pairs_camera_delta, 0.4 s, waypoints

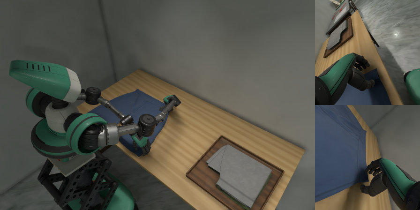R 89 14 1647, 21 53 82, -49 -67 56, 45, tips 15 17 124, 21 77 125, 4 78 125, -13 78 122, -28 80 109. L -106 283 1370, -2 71 70, -82 -42 40, 46, tips 15 -17 125, 21 -77 125, 4 -78 125, -13 -78 122, -28 -80 109. Base. Camera 1930, -5 -74 -67

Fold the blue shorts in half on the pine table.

R: position x=+2 y=+11 z=+11 rotation rx=-0.1 ry=+0.3 rz=-0.3 grip=+1 thumb thumb_x=+0 thumb_y=+0 thumb_z=+0 index index_x=+0 index_y=+1 index_z=+0 middle middle_x=+0 middle_y=+0 middle_z=+0 ring ring_x=+0 ring_y=+0 ring_z=+0 little little_x=+0 little_y=+0 little_z=+0 | L: position x=+0 y=+11 z=+10 rotation rx=+0.0 ry=+0.1 rz=-0.1 grip=-1 thumb thumb_x=+0 thumb_y=+0 thumb_z=+0 index index_x=+0 index_y=+0 index_z=+0 middle middle_x=+0 middle_y=+0 middle_z=+0 ring ring_x=+0 ring_y=+0 ring_z=+0 little little_x=+0 little_y=+0 little_z=+0 | base forward=+0 left=+0 turn_left=+0.0
